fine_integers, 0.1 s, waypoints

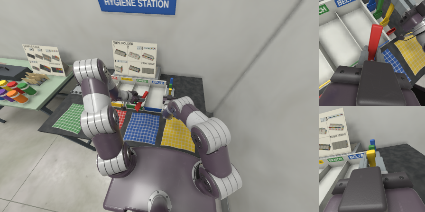R 618 20 171, 100 2 0, 2 -100 0, 23. L 502 224 173, 52 -49 -70, -68 -73 1, 23. Base. Camera 15 13 805, 57 9 -82, 16 -99 0
61771,2044,17106,-22164,-265,-22116,2300,50210,22384,17343,24711,-9682,10351,2295,0,0,0

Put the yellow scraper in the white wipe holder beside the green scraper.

61810,1998,16812,-22091,-163,-22075,1410,50210,22320,17368,24722,-9770,10330,1305,-96,18,-14
